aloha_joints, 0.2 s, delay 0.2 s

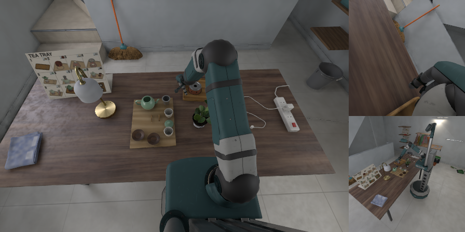R joints -11 52 97 -8 -18, 672 123 83, 9 -17 -98, 91 42 1, 70, tips 15 -11 123, 15 104 124, 7 44 74. Torso joints 663. Base. Head 0 60. Camera 6 173 848, 50 0 -87, 0 -100 0
[-0.191, 0.913, 1.689, -0.144, -0.309, 0.73, 0.015, -0.011, 0.123, 0.015, 0.104, 0.124, 0.007, 0.044, 0.074, 0.663, 0.000, 0.000, 0.000, 0.002, 1.047]

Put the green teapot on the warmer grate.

[-0.352, 0.859, 1.751, -0.135, -0.174, 0.73, 0.015, -0.011, 0.123, 0.015, 0.104, 0.124, 0.007, 0.044, 0.074, 0.663, 0.000, 0.000, 0.000, 0.002, 1.046]
